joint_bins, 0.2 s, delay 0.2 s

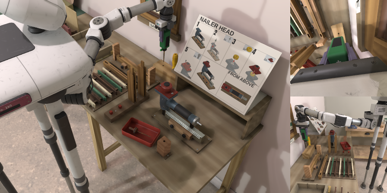R joints -46 100 85 61 84 99 70, 862 167 263, 1 0 -100, 100 6 1, 42. Torso joints 674. Base. Camera -39 -789 1110, 44 55 -70, 78 -62 0

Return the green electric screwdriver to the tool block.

126 124 130 131 130 124 127 74 128 128 128 128
